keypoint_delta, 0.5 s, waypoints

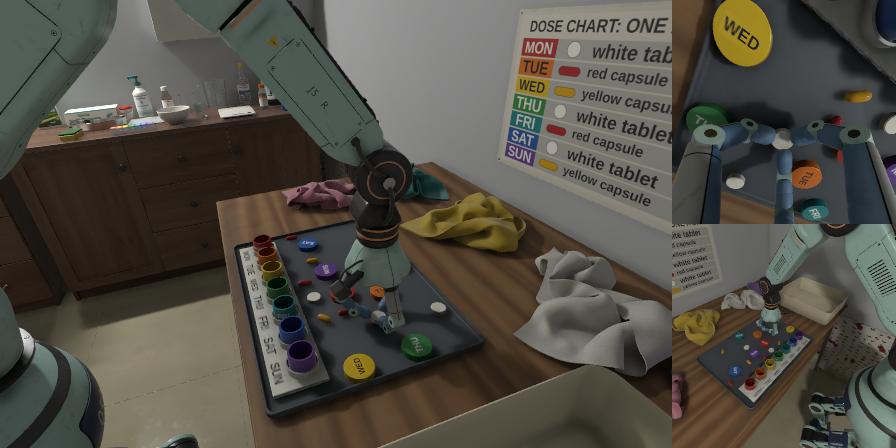R 42 426 458, -1 100 0, -38 0 93, 19, tips 0 -19 132, 14 8 132, -15 9 132. Camera 1220, -3 48 88, 100 6 0

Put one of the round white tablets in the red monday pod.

R434468565495499513506499486t500502499i498499499m502499499
